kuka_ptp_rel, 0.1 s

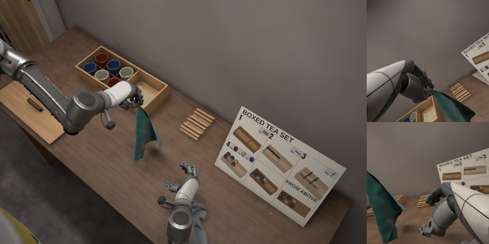R joints 38 74 -64 123 -11 -22 146, 600 -166 176, 21 80 -56, 98 -16 15, 59, tips 12 13 134, 25 88 135, 6 89 135, -11 89 131. L joints 107 54 -91 127 46 -82 106, 646 46 374, 38 1 -93, -93 -1 -38, 0, tips 18 -47 133, 25 -60 136, 7 -54 134, -11 -51 132. Torso joints 697. Base. Camera 230 -558 1300, 41 38 -83, 66 -75 -2

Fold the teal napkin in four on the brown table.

R: GRIP(59.3)
